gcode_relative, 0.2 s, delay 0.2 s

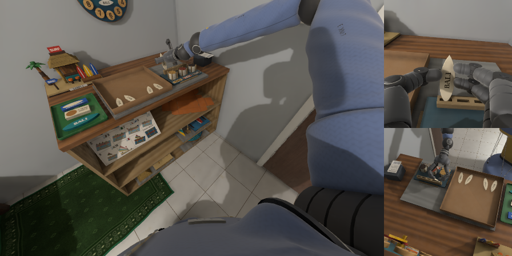R 1082 -41 123, 82 44 -38, 48 -88 1, 19, tips 0 -22 159, 15 19 160, -15 22 160. Base. Camera 134 -23 457, 65 -15 -74, -23 -97 0

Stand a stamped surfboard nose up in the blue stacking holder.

G91 G1 X-3.9 Y-2.1 Z0.3 A1.7 B-3.7 C-0.1 S4.4
